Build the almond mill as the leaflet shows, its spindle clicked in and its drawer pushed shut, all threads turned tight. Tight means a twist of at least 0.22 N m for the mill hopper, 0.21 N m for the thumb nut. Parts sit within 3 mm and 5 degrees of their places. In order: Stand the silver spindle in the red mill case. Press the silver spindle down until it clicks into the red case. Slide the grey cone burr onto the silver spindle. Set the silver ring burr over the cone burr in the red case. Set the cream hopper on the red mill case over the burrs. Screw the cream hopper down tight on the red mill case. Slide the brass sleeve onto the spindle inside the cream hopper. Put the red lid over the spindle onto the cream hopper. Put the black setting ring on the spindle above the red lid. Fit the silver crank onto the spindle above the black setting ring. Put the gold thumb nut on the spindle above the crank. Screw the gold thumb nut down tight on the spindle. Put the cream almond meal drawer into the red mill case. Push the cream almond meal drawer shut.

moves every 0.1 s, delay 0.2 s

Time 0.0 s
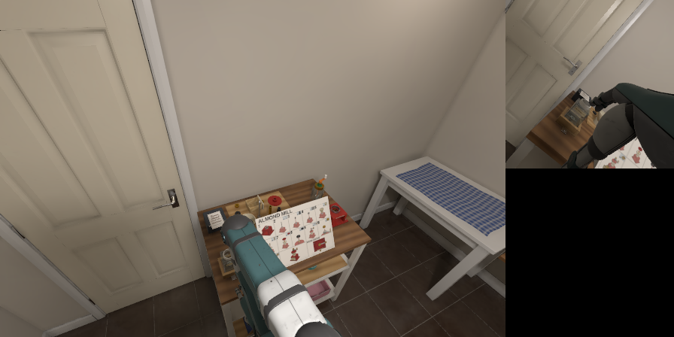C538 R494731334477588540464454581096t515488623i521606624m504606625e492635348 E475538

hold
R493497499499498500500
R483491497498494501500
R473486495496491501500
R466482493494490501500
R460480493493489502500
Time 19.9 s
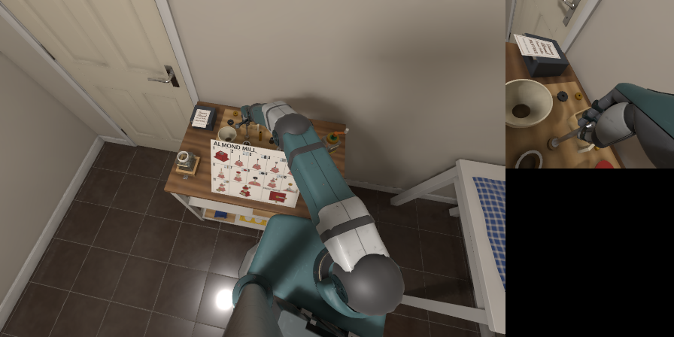C566 R496728413500600500470500595000t515538624i524553626m506555625e528616325 E524566

R500486500
R502477498
R506470495
R512465492500501500500
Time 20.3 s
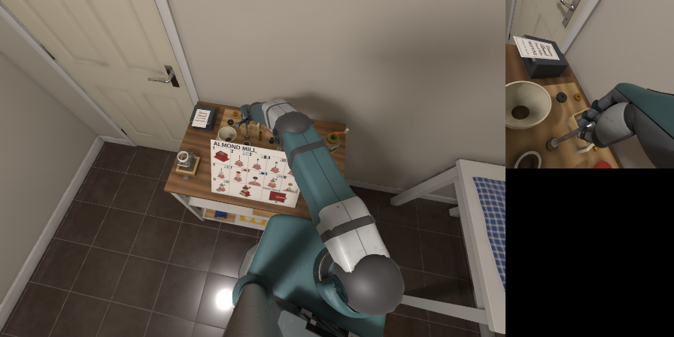C566 R496725414500600500470500595000t515538624i524552626m506554626e528613325 E524566

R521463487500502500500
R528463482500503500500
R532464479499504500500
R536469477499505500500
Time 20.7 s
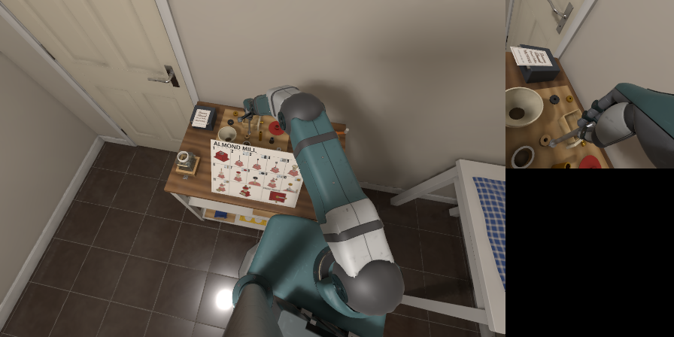C566 R502709409500600501472499596000t515538624i524552626m506554626e532590323 E524566

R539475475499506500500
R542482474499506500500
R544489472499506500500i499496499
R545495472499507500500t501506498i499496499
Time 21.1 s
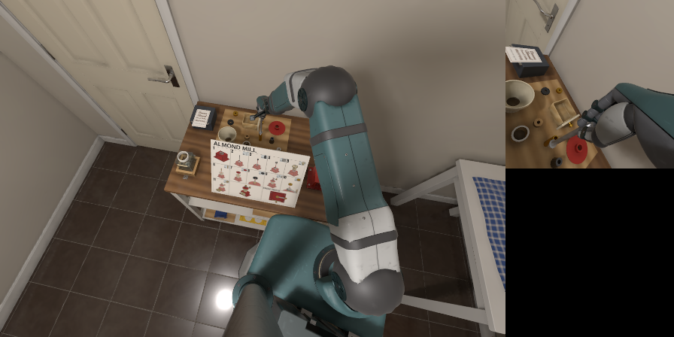C566 R518696399500600501480499598000t515542623i524550625m506551625e540572318 E524566

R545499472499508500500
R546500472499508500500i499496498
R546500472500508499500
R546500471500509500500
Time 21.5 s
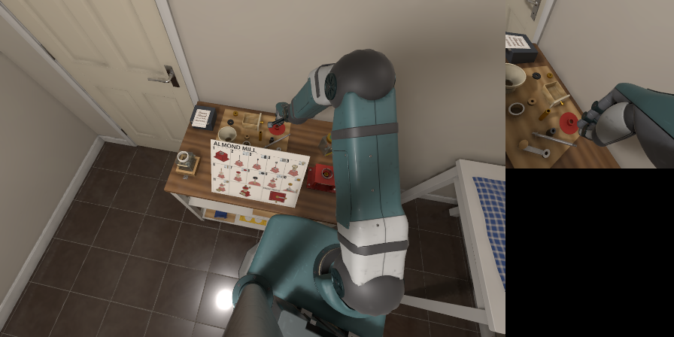C566 R537694386500600500491500600000t515542623i524550625m506551625e549564314 E524566

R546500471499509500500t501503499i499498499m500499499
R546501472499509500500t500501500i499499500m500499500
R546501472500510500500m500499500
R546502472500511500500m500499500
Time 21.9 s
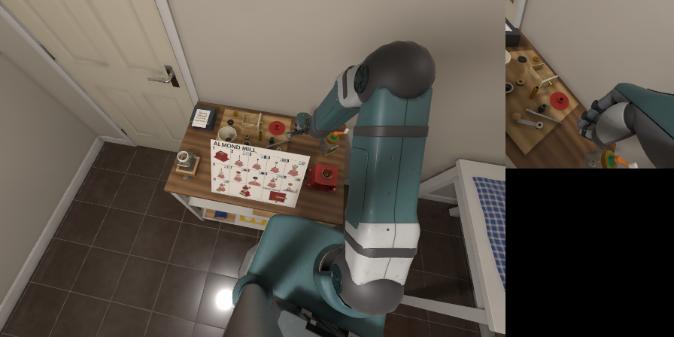C566 R556694374500600500504500600000t515542623i524550625m506551624e559559311 E524566

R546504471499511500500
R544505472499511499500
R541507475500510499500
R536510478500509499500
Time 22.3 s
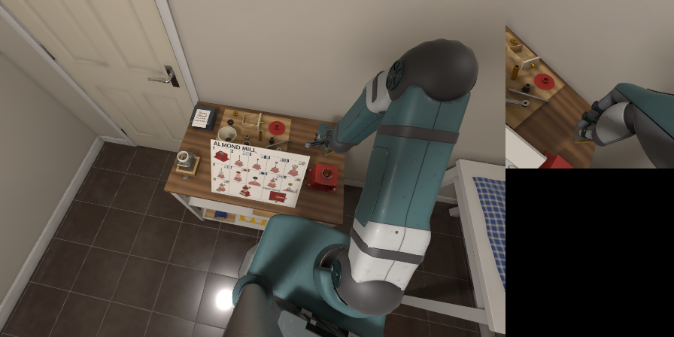C566 R575695361499600500521500598000t515541624i524550625m506551625e569558308 E524566

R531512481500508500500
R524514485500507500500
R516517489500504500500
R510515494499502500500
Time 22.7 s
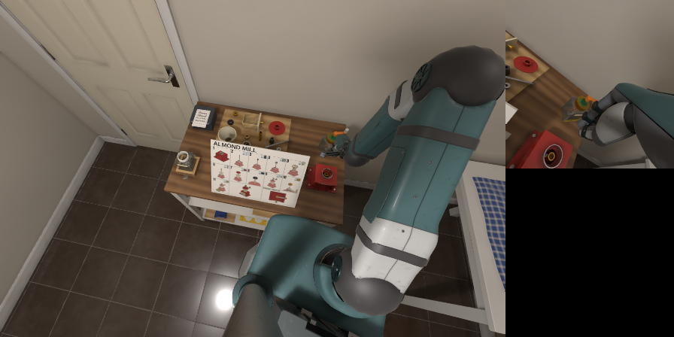C566 R588699353500600500533500595000t515541624i524550625m506551625e576560308 E524566

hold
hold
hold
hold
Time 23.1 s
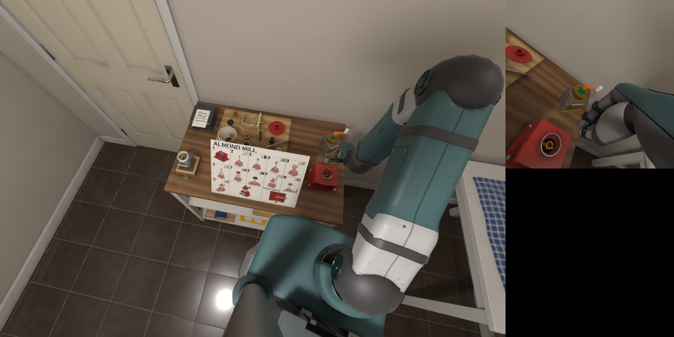C566 R592704350500600499537501593000t515541624i524550625m506551625e580564310 E524566

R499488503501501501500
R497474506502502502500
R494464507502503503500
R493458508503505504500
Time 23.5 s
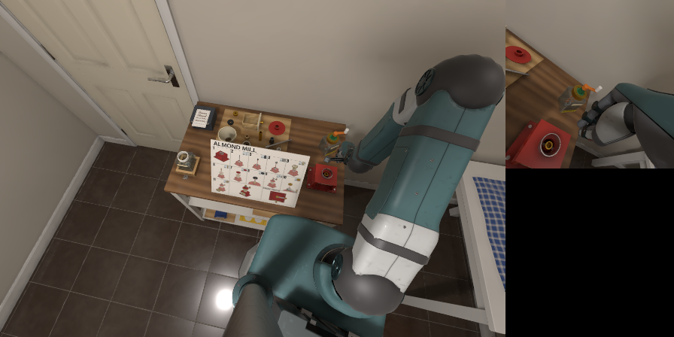C566 R592701351499600501538500593000t515541624i524550625m506551625e579560307 E524566

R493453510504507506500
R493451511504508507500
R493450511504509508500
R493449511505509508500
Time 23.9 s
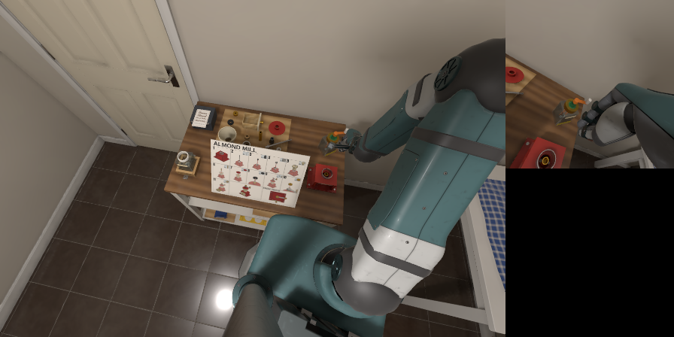C566 R589684354493600505544498590000t515541624i524550625m506551625e574549298 E524566

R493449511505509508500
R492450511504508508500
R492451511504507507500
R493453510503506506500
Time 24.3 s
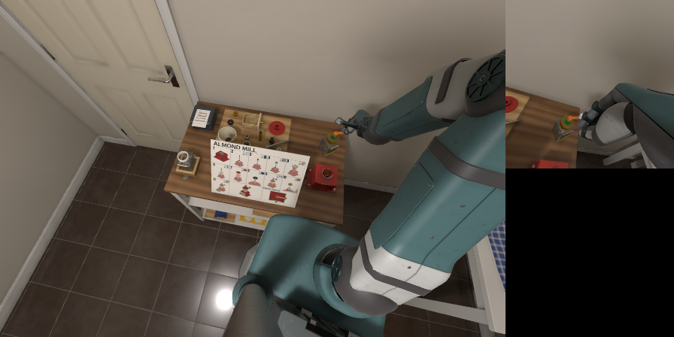C566 R586659360482597515558498582000t515541624i524550625m506551625e566535279 E524566

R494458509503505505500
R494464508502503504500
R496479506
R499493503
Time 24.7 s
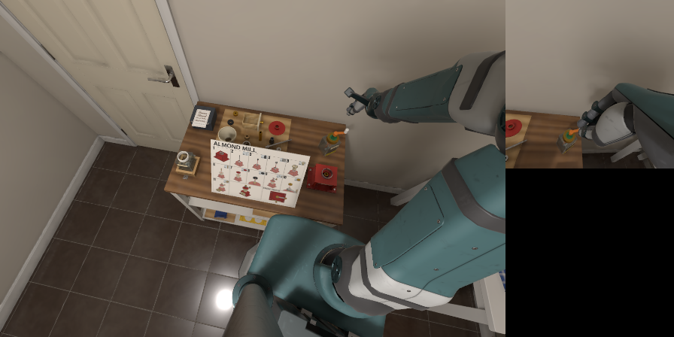C566 R583641364476595521564499577000t515541624i524550625m506551625e562531269 E524566

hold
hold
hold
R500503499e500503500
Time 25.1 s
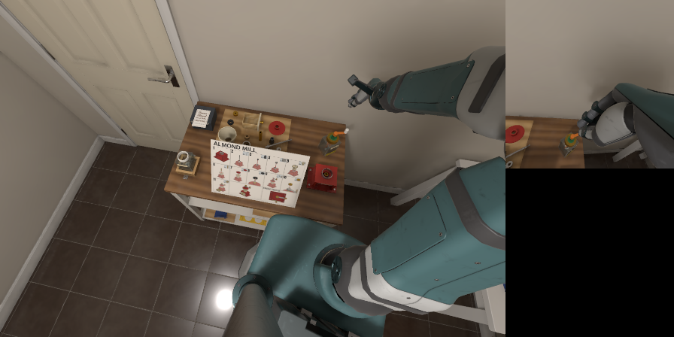C566 R582636366474594522565500576000t515541624i524550625m506551625e561530266 E524566

R500509500e500508500
R500514500e500514500
R500519500e500518500
R500523500e501521502
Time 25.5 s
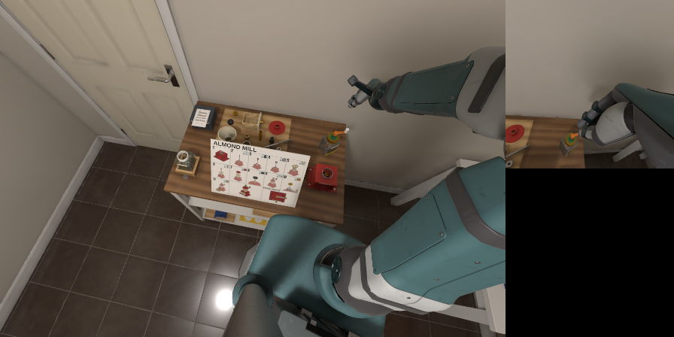C566 R582636366474594522565500576000t515541624i524550625m506551625e561530266 E524566

R500525500e501522503
R500523500e501521502
R500520500e500520500
R500519500e500520499
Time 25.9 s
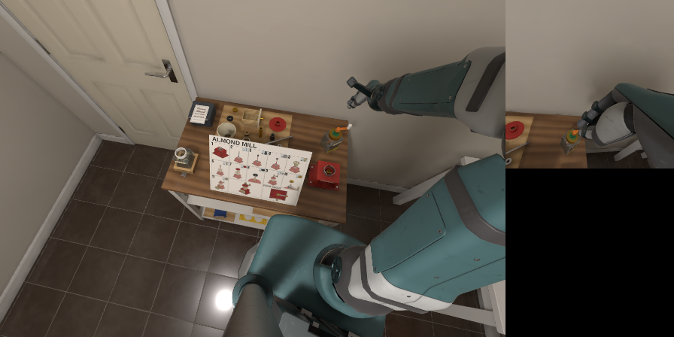C566 R582638366474594522565500576000t515541624i524550625m506551625e561531267 E524566

R500519500e500520499
R501520500e500520500
R501519500e500520499
R500520500e500520499
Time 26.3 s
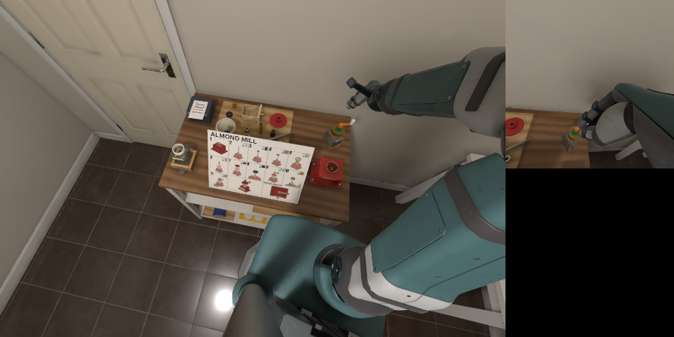C566 R582638366474594522565500576000t515541624i524550625m506551625e561531267 E524566

R500520500e500520500
R500520499e500520500
R500519500e500520499
R500520500e500520499
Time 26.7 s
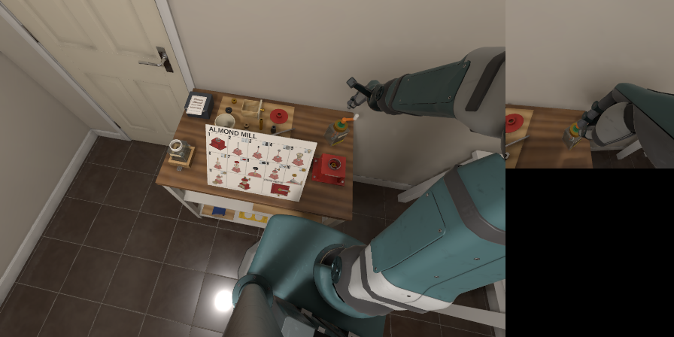C566 R582638366474594522565500576000t515541624i524550625m506551625e561531267 E524566

R500521500e500521500
R500521500e500521500
R500520500e500520499
R500516500e499519497
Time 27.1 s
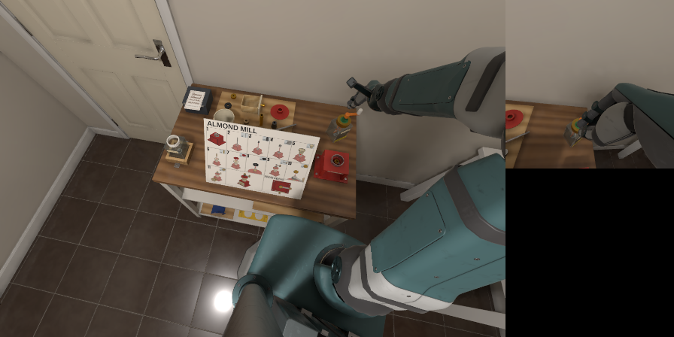C566 R582638366474594522565500576000t515541624i524550625m506551625e561531267 E524566

R500511500e499516496
hold
hold
hold
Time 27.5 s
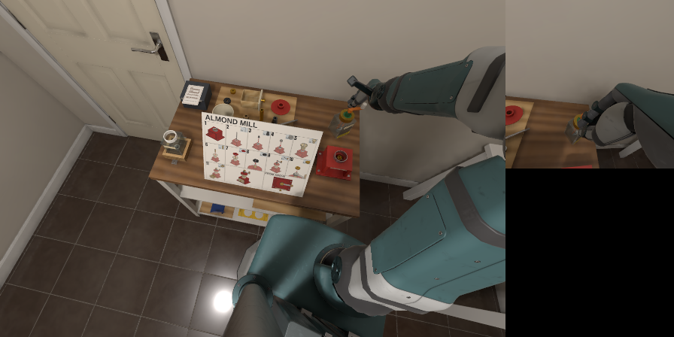C566 R582636366474594522565500576000t515541624i524550625m506551625e561530266 E524566

hold
hold
hold
B499500498
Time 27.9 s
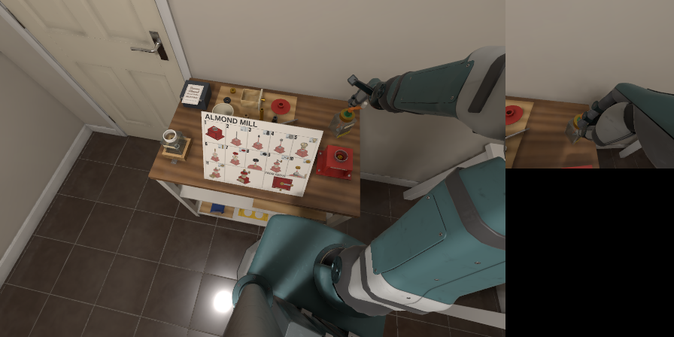C566 R582636366474594522565500576000t515541624i524550625m506551625e561530266 E524566

B498500492
B496500484
B494500476
R501500499 B492500469
R501500499 B490500463
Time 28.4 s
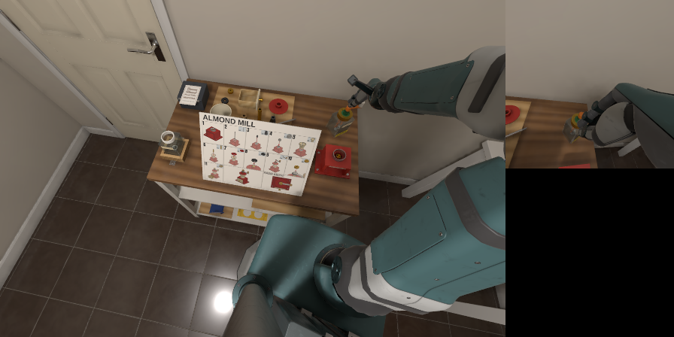C566 R582636366474594522565500576000t515541624i524550625m506551625e561530265 E524566

B489500457
B487501451
R501500500500501500500 B486501445
B484501440
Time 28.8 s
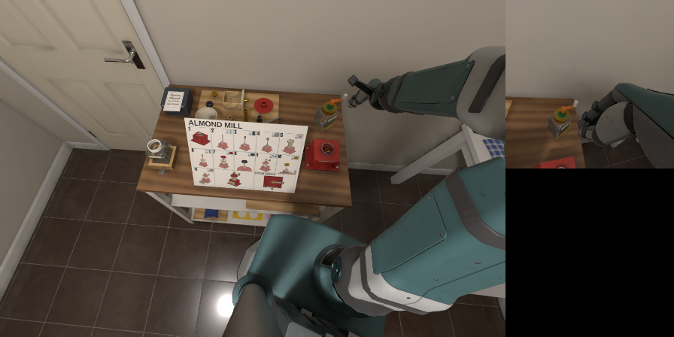C566 R582636365474594522565500576000t515541624i524550625m506551625e561530265 E524566

B483501436
B482501431
B481501427
B480502424
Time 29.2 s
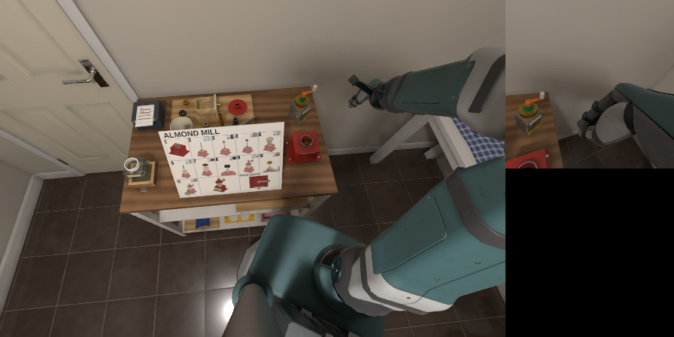C566 R582636365474594522565500576000t515541624i524550625m506551625e561530266 E524566

R501500499 B479502421
B479502420
B478502419
B478502418
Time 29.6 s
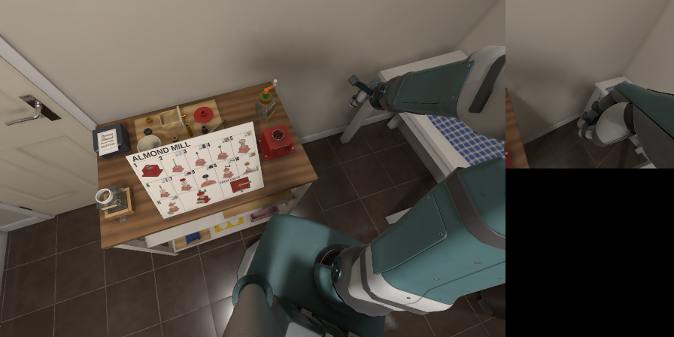C566 R582636365474594522565500576000t515541624i524550625m506551625e561530266 E524566

B478502417
B479502418
B479502419
B479502421
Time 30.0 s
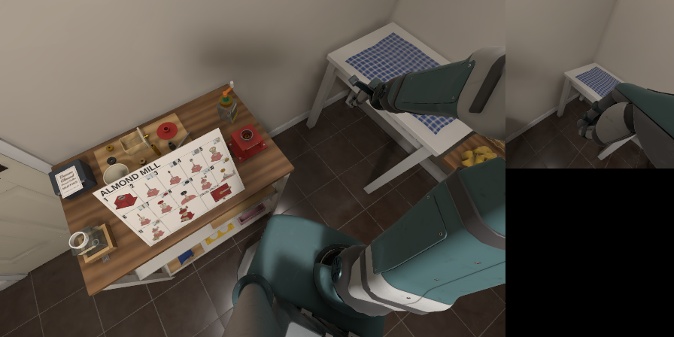C566 R582636365474594522565500576000t515541624i524550625m506551625e562530265 E524566

B479502423
B480502426
B482502429
R500500500500500500500 B483502434
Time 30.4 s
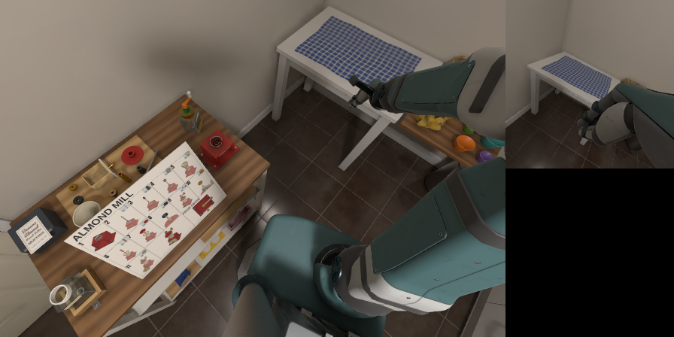C566 R582636365474594522565500576000t515541624i524550625m506551625e562530265 E524566

B484502438
R500500500 B485501443
B486501448
B487501453
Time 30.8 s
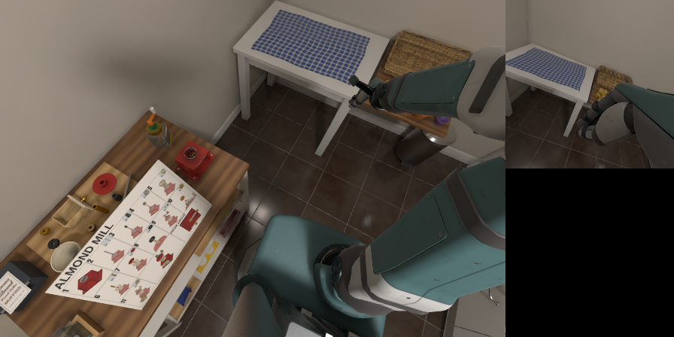C566 R582636365474594522565500576000t515541624i524550625m506551625e561530265 E524566

R500500500 B489501459
B492501466
B493501472
R500501501 B495501478
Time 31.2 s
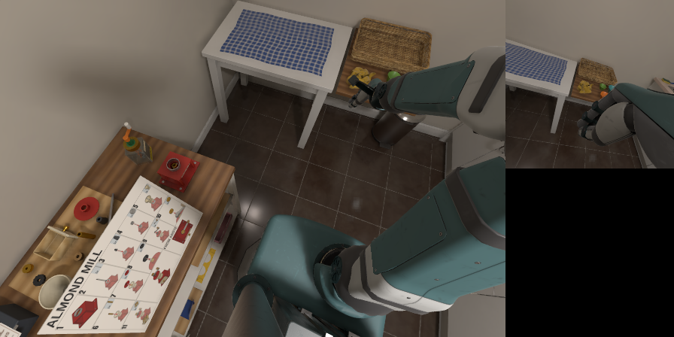C566 R582636365474594522565500576000t515541624i524550625m506551625e561530266 E524566

B497501486
R499500500 B499501493
B502501498
B508501502
